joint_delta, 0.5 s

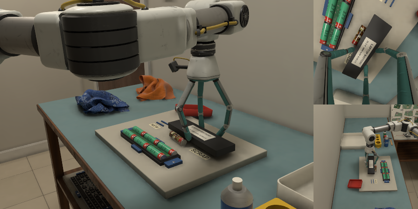R joints -45 88 54 94 -92 92 -156, 434 -548 48, 0 0 -100, 93 -37 0, 71, tips 0 -46 199, 34 21 199, -33 20 199. Torso joints 254. Base. Camera -209 -922 372, 73 60 -31, 62 -78 -5

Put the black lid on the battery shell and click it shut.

R541431533653484585582485t500514498i494488498m502491499 B500500500
